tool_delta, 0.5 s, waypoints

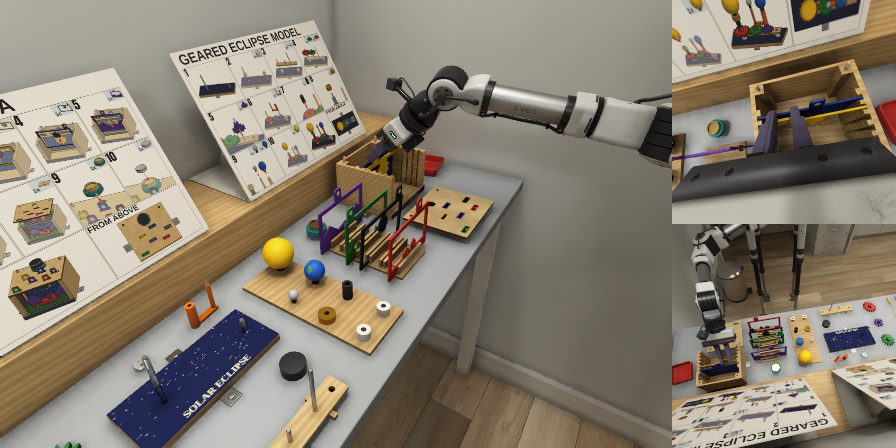R 71 386 862, -56 73 39, 58 1 81, 19. Base. Camera 1260, -2 55 83, 100 4 0

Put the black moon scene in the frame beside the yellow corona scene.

R501500498500500500517
